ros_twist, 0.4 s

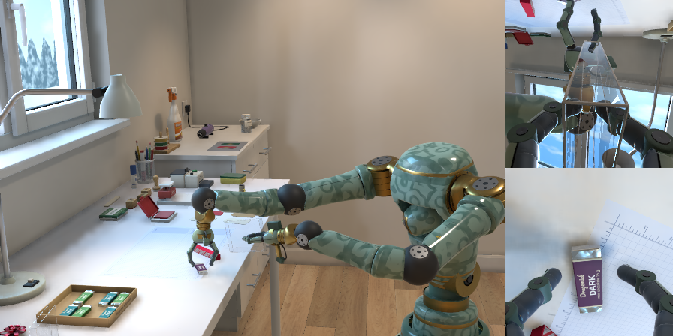R 565 -340 31, 4 -7 -100, 94 -32 7, 36, tips 0 -24 97, 0 24 97. L 515 -192 130, 38 -90 -19, 92 39 2, 8, tips 0 9 95, 0 -9 96. Camera 1321 1050 636, -54 -81 -22, -83 56 -3

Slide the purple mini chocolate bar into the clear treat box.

right_twist: {linear: {x: 0.000, y: -0.001, z: -0.040}, angular: {x: 0.00, y: 0.00, z: 0.00}}
right_gripper: {position: 0.034}
right_thumb: {thumb_x: 0.000, thumb_y: 0.008, thumb_z: 0.000}
right_index: {index_x: 0.000, index_y: -0.006, index_z: -0.001}
left_twist: {linear: {x: 0.000, y: 0.000, z: 0.000}, angular: {x: 0.00, y: 0.00, z: 0.00}}
left_gripper: {position: 0.000}
left_thumb: {thumb_x: 0.000, thumb_y: 0.000, thumb_z: 0.000}
left_index: {index_x: 0.000, index_y: 0.000, index_z: 0.000}
